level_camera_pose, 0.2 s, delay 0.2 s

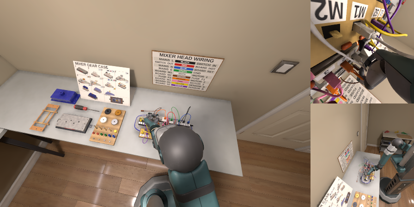R -5 726 376, 36 28 89, -93 20 31, 0, tips 18 41 107, 19 51 109, 7 45 62. Base. Head 82 58. Camera 855, 0 85 53, 100 0 0
R499682344536528589407520531000t500500500i500500500m500500500 B500500500 E500500

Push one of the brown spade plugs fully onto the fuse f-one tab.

R499683344536528589407521531000t504524481i506478481m500500499
